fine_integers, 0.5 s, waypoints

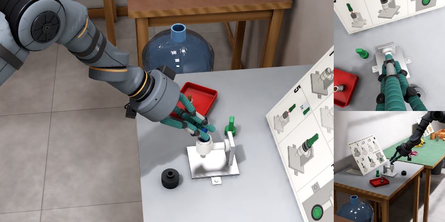R 647 111 122, 70 -3 -72, 32 -88 35, 12. Camera 485 -597 936, 7 69 -72, 99 -11 -1
64718,11098,12174,26528,6423,10609,1181

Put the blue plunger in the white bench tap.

64703,11095,12059,26536,6440,10603,3199
